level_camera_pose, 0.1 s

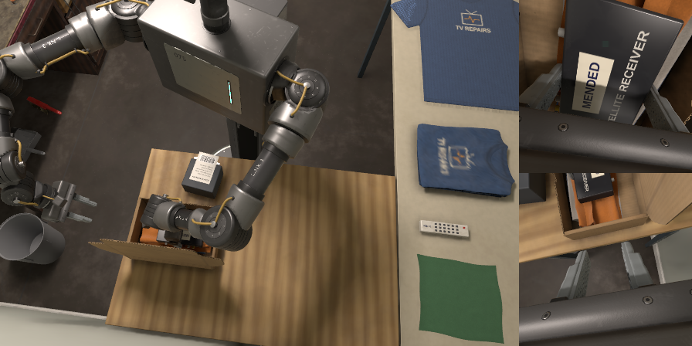R -515 1075 320, 55 83 -7, -12 0 -99, 40. L -264 1251 304, 0 100 0, 12 0 99, 94. Base. Camera 1295, 1 92 39, 100 -1 0
R371769330555583493488500401040 L434813326500600500512500599094 B500500500

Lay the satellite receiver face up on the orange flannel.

L434814326500600500512500599080
